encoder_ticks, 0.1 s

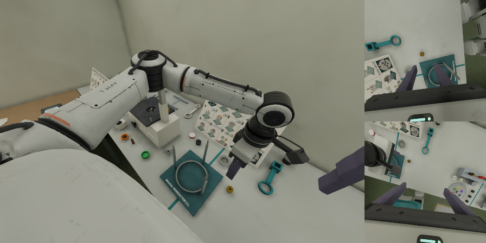R joints 132 43 -96 115 127 -98 72, 335 -162 1160, 0 0 -100, 0 -100 0, 128. L joints 97 16 -98 98 96 -83 -24, 414 17 951, -1 0 -100, -97 26 1, 56. Torso joints 386. Base. Head 36 42. Camera 138 49 1362, 60 44 -67, 59 -81 0
3546,2539,951,3355,3491,939,2872,128,3149,2231,934,3165,3142,1099,1776,56,386,0,0,2048,2458,2527

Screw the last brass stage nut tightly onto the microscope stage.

3544,2541,950,3357,3489,941,2872,128,3093,2200,891,3134,3078,1153,1784,63,388,0,0,2048,2458,2527
